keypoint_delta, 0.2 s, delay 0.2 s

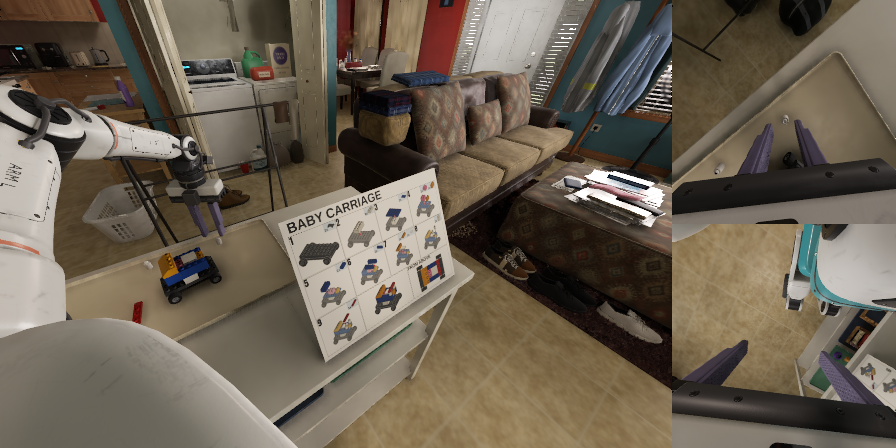R 250 245 -51, 0 100 0, -82 0 57, 128. L -374 472 567, 0 100 0, 100 0 4, 39. Base. Head 35 38. Camera 530, 0 62 79, 100 0 0

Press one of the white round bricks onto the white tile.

R500500500 L501504503499501504499501501 B500500500
